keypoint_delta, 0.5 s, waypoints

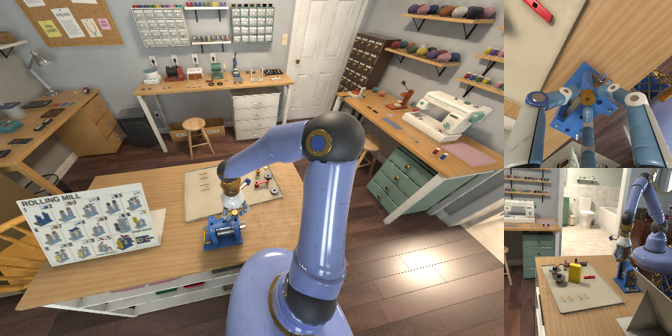R -72 637 361, 0 100 0, 36 -1 -93, 35, tips 0 -25 147, 22 13 147, -22 13 147. Base. Camera 784, 0 72 70, 100 0 0

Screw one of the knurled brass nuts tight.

R501500500477500485520501516t500501500i500500500m500500500 B500500500
